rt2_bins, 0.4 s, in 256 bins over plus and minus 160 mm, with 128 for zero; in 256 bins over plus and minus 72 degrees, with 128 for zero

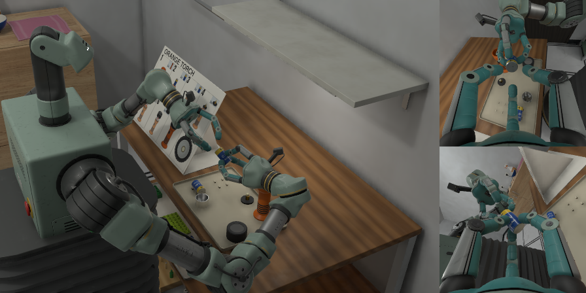R 486 28 192, -26 96 -8, -7 -10 -99, 21, tips 0 -14 145, 17 10 146, -19 9 147. L 459 93 216, 30 -83 -47, -83 -47 29, 39, tips 0 28 147, 24 -14 147, -24 -14 146. Base. Camera -176 -1074 1079, 42 72 -55, 88 -48 3

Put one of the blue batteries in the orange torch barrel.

0 128 128 128 128 128 128 244 128 127 128 128 129 127 129 129 128 136 109 121 135 131 128 184 128 128 128 128 128 128 128 128 128 128 128 128
